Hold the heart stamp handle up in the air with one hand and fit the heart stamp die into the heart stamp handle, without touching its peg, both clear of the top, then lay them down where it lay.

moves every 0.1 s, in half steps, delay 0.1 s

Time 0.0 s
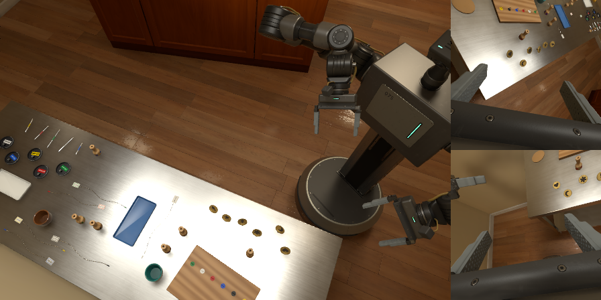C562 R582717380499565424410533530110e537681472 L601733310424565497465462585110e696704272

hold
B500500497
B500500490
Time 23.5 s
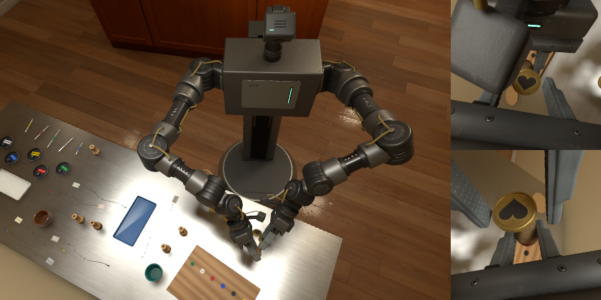C562 R517772294544564437499430428030e433721369 L520762303447563442516574566054e613693359

R499506504503504495500 L547450546
R499514506507510489500 L561440554
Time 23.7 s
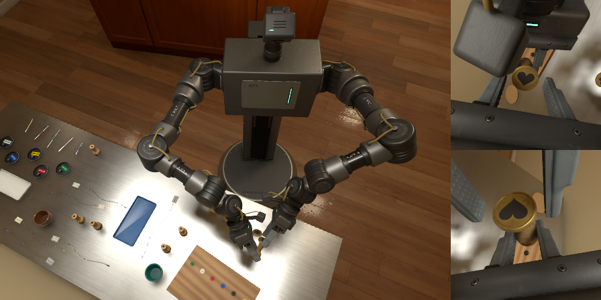C562 R517772294544564437499430428030e432722369 L524759307447563442516574566054e618689361

R499524506510518482500 L574442552
R496532507513522478500 L578448545
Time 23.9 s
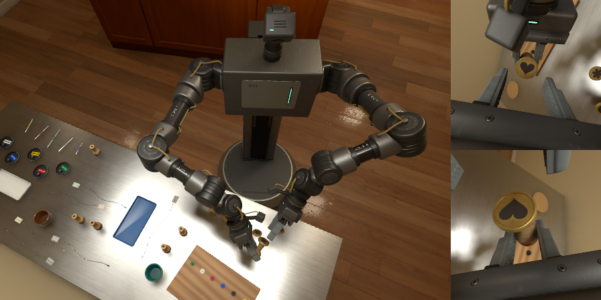C562 R517773294544564437495432427030e432723369 L528755311447562442516574565054e622687363

R496536507516524475500 L566460534
R494538507517524473500 L550470524
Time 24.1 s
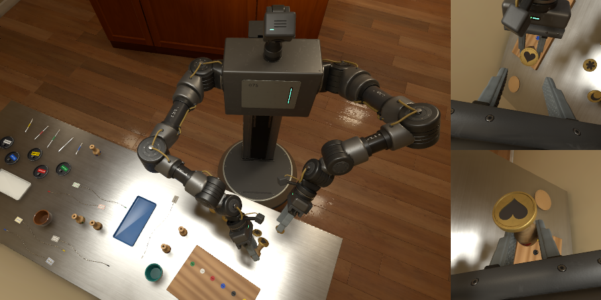C562 R516776295544563437485436425030e431726370 L536749315447562442516574565054e630683368

R496538507517526473500 L525484514
R494538509517526473500
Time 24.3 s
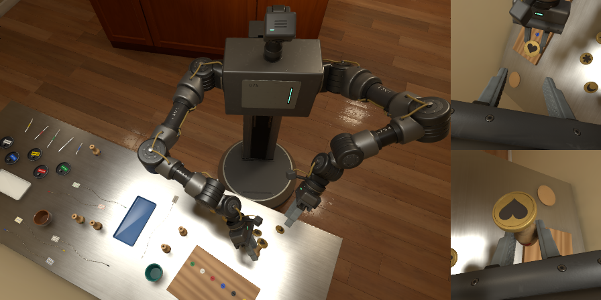C562 R516780296545563437473442423030e430730370 L541746318447562442515574565054e635682371

R496540509517526473500
R496538509517524473500
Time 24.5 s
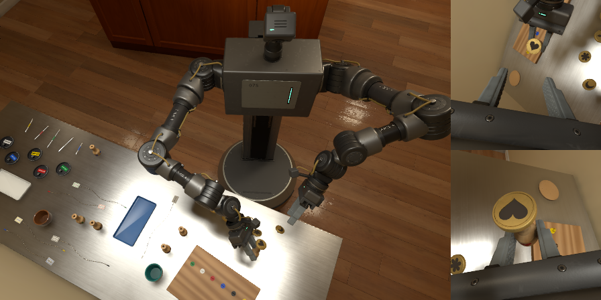C562 R515785297545563436459451423030e429736372 L542745319447562442516574566054e637681372

R496538509517524473500
R496538507517526473500 L502500500
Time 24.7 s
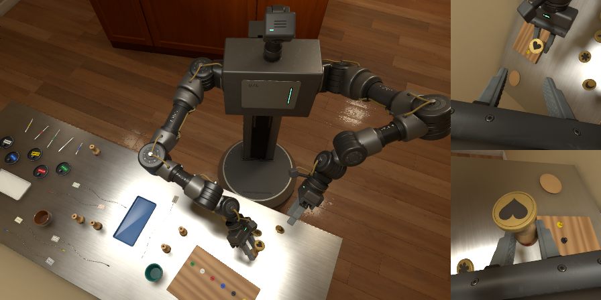C562 R515788297545562436451457424030e429738372 L542745319447563442516574566054e636681372

R496538507517526473500
R496538507517526473500
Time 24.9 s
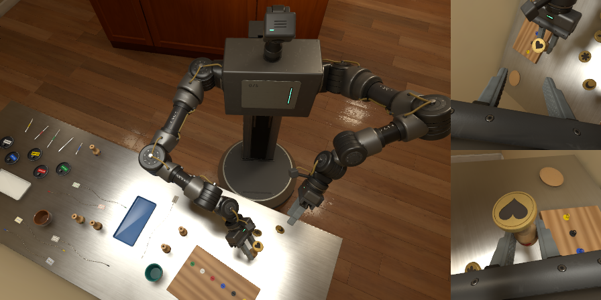C562 R515791298545562436441467427030e428742373 L542745319447563442516574566054e636681372

R496538509517526473500
R496540509517524473500
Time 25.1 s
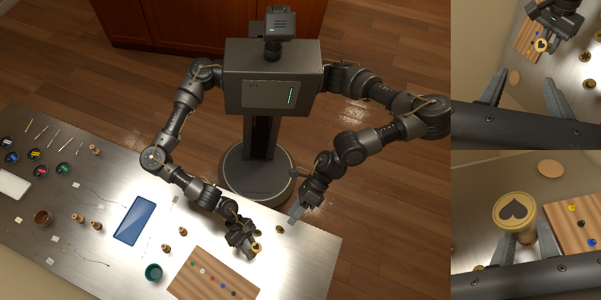C562 R514795299545562435432477431030e428747374 L542745319447563442516574566054e637681372

R495550511514524475500
R494560509511520478500
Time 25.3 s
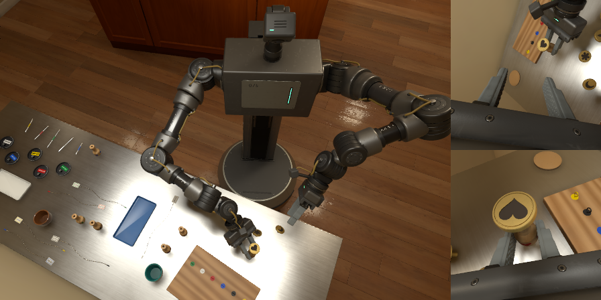C562 R514799300545561435425487436030e427751376 L542746319447563442516574566054e637681372

R496570509508514485500
R496568507
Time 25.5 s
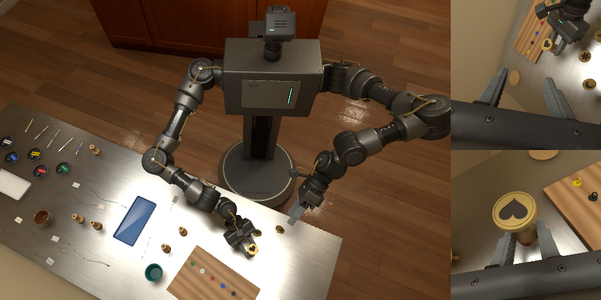C562 R513806301545560434419497442030e427759379 L542745319447563442516574566054e637681372

R497550505
R499530504500500500500
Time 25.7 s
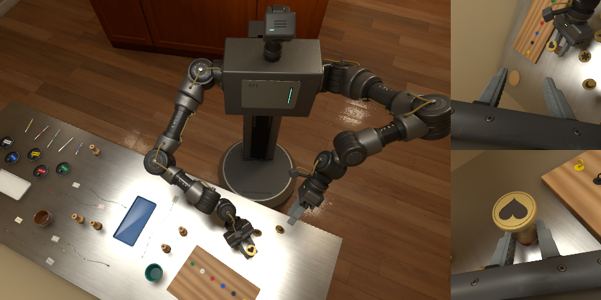C562 R513812301545560434418499443030e427761379 L542745319447563442516574566054e637681372

R500512502
hold
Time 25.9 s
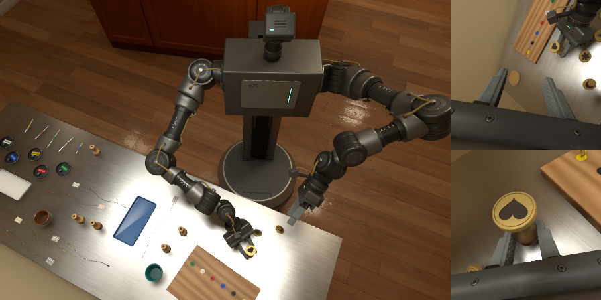C562 R513815301545560434418499443030e427763380 L542746319447563442516574566054e637681372

hold
R500502500500500500526
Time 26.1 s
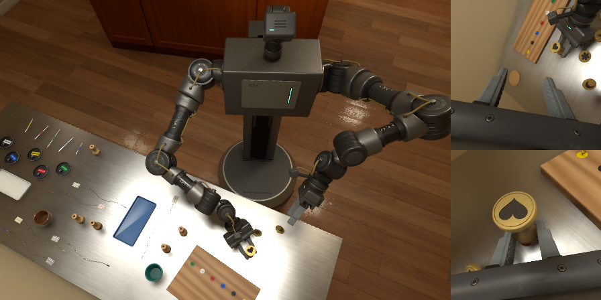C562 R513815302545560434418499443030e428763380 L542745319447563442516574566054e637681372

hold
hold
hold
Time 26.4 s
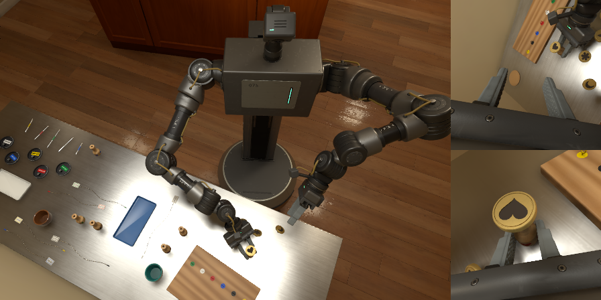C562 R513815301545560434418499443031e428763380 L542745319447563442516574566054e637681372

hold
hold
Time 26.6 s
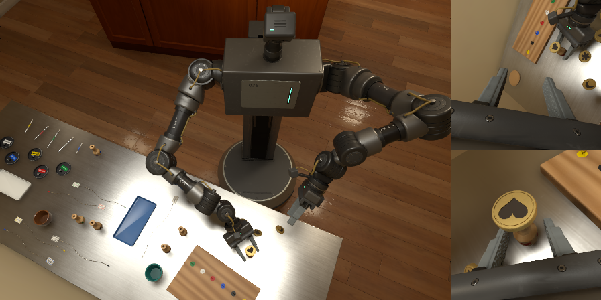C562 R513816301545560434418499443056e428763380 L542745319447563442516574566054e637681372

R496488507
R487472520
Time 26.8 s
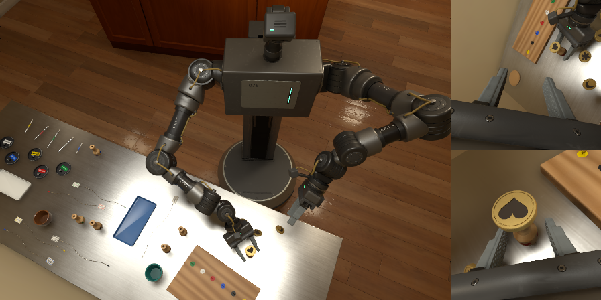C562 R513816301545560434418499443056e428763380 L542746319447563442516574566054e637681372

R479450530
R472434539e455456508
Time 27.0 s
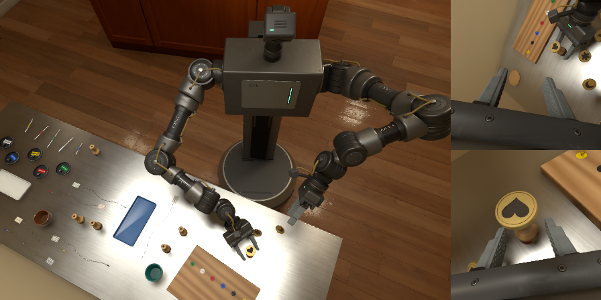C562 R512814303545560434418499443056e426762381 L542746319447563442516574566054e637681372

R472416541
R472402541
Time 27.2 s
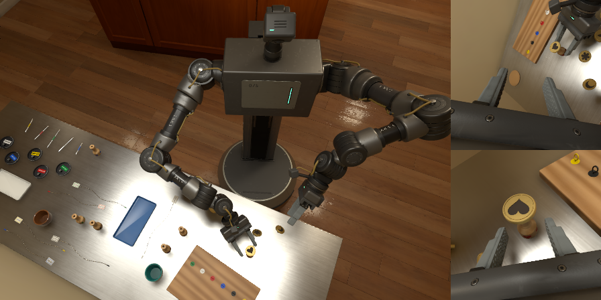C562 R509808306545560434418499443056e422759382 L542746319447563442516574566054e637681372

R474394539
R474396539
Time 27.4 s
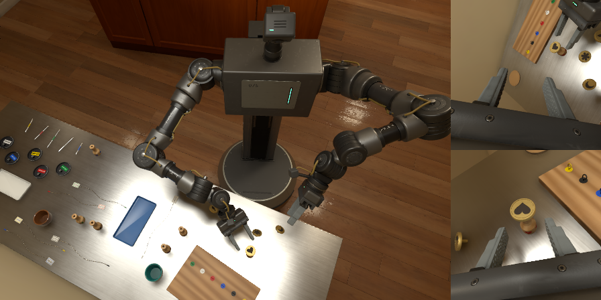C562 R506796311545560434418499443056e415750383 L542745319447563442516574566054e637681372

R478408534
R481430526
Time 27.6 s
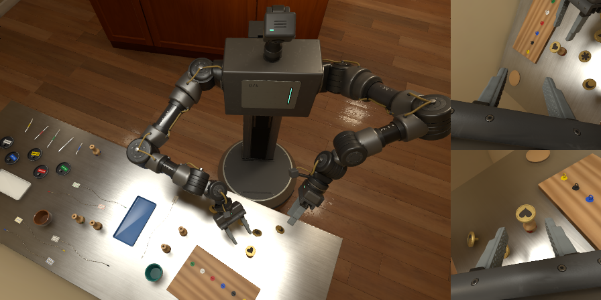C562 R504789314545560434418499443056e413746383 L542745319447563442516574566054e637681372

R490456516
hold
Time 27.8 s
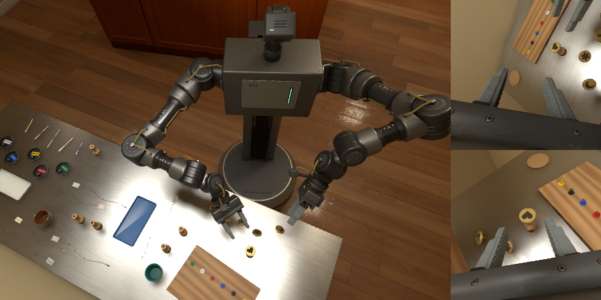C562 R502780318545560434418499443056e411740384 L542745319447563442516574566054e637681372

R500494502
hold
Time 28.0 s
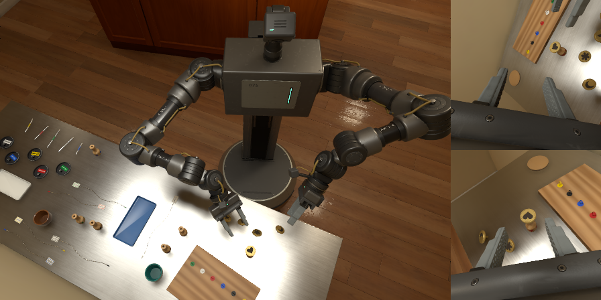C562 R502779318545560434418499443056e411739384 L542745319447563442516574566054e637681372

hold
R500500500
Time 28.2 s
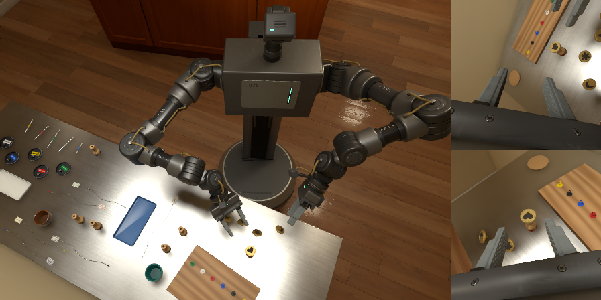C562 R502779318545560434418499443056e411739384 L542746319447563442516574566054e637681372

hold
hold
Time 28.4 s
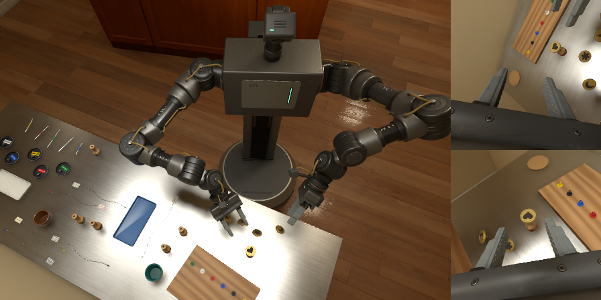C562 R502778318545560434418499443056e411739384 L542745319447563442516574566054e637681372

hold
hold
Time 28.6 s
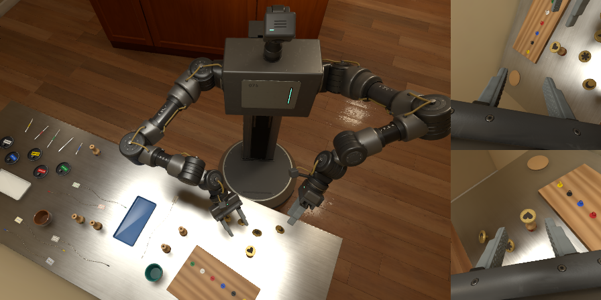C562 R502779318545560434418499443056e411739384 L542745319447563442516574566054e637681372

hold
hold
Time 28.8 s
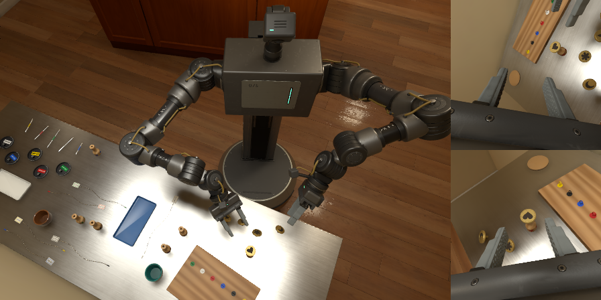C562 R502779318545560434418499443056e411739384 L542745319447563442516574566054e637681372

done
